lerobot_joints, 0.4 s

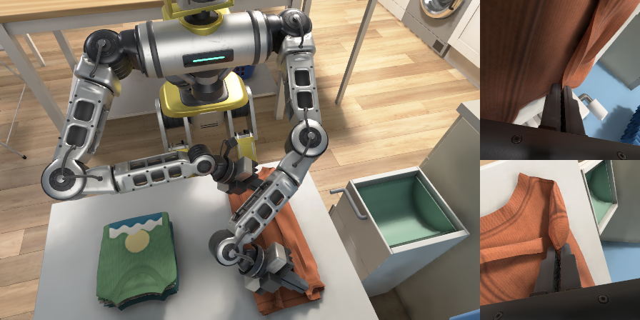R joints 60 28 -96 121 -143 40 -61, 306 98 741, 15 75 -64, 17 62 77, 4. L joints 68 -5 -94 50 25 -105 58, 569 109 729, 39 74 -55, -18 65 74, 2. Torso joints 283. Base. Camera 727 -79 1439, -60 15 -79, 24 97 1
{"right_j1.pos": 59.9, "right_j2.pos": 28.3, "right_j3.pos": -95.9, "right_j4.pos": 121.4, "right_j5.pos": -143.1, "right_j6.pos": 39.9, "right_j7.pos": -61.2, "right_grip.pos": 4, "left_j1.pos": 67.9, "left_j2.pos": -4.6, "left_j3.pos": -93.8, "left_j4.pos": 50.2, "left_j5.pos": 25.1, "left_j6.pos": -104.7, "left_j7.pos": 57.7, "left_grip.pos": 2, "t1.pos": 283.5, "forward.pos": 0.0, "left.pos": 0.0, "turn_left.pos": 0.0}

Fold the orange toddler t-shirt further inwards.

{"right_j1.pos": 59.3, "right_j2.pos": 29.0, "right_j3.pos": -95.7, "right_j4.pos": 121.7, "right_j5.pos": -143.9, "right_j6.pos": 39.2, "right_j7.pos": -61.1, "right_grip.pos": 6, "left_j1.pos": 67.9, "left_j2.pos": -4.8, "left_j3.pos": -93.8, "left_j4.pos": 50.2, "left_j5.pos": 24.9, "left_j6.pos": -104.8, "left_j7.pos": 58.1, "left_grip.pos": 0, "t1.pos": 283.5, "forward.pos": -0.1, "left.pos": 0.0, "turn_left.pos": 0.0}
